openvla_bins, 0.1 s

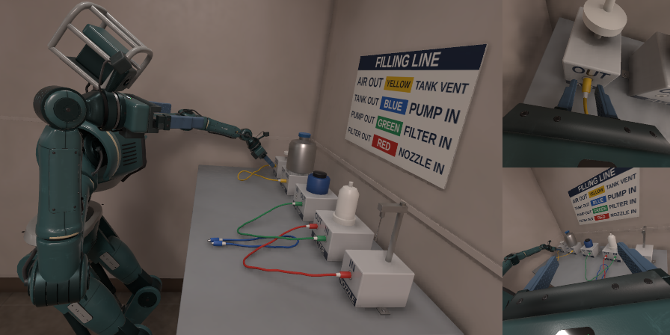R -142 -105 614, 70 -7 71, 68 35 -64, 110. L 105 -20 1604, 65 69 30, 13 29 -95, 34. Base. Camera 495, 10 -95 -29

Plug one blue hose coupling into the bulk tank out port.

128 128 128 128 128 128 255 126 124 125 127 135 131 80 128 128 128
